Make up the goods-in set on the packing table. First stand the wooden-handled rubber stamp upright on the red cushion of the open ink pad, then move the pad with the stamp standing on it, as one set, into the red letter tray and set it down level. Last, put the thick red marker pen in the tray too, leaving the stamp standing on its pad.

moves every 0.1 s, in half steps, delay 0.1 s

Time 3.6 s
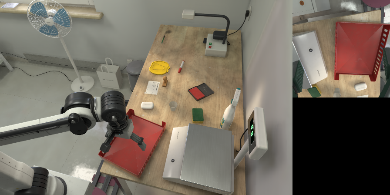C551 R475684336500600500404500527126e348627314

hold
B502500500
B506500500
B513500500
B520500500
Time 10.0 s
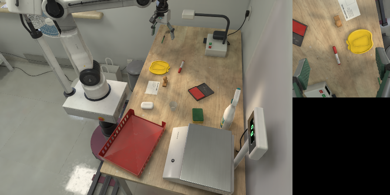C551 R519677502500600500413500550106e392607481

R493572489500548500500
R493570489500548500493
R495568491500548500500
R495566491500546500493
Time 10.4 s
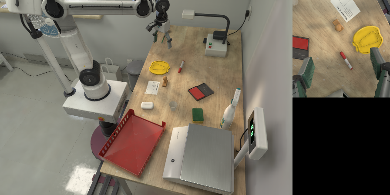C551 R518689500500600500430500572092e393607481

R495564493500546500500
R495562493500546500494
R493568495500546500500
R493576495500546500493
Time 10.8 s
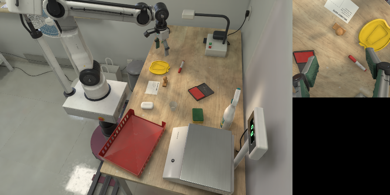C551 R517699499500600500452500588080e395607481

R488594496500546500500
R486610498500546500493
R481614504500546500500
R481610508500546502495
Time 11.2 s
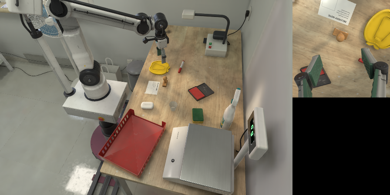C551 R515715498500600500477500597067e400607482

R482602512500548502500
R484596514500548500500
R488584513500546500500
R493570507500542500500
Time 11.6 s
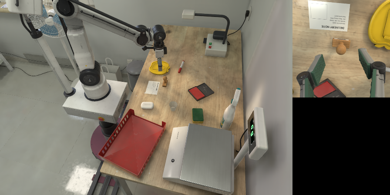C551 R512733500500600500504500600062e408607483

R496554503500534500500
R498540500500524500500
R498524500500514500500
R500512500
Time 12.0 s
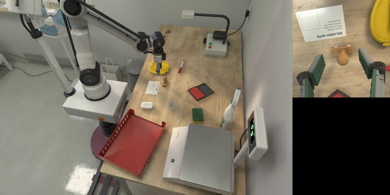C551 R512742501500600500522500597062e414608484

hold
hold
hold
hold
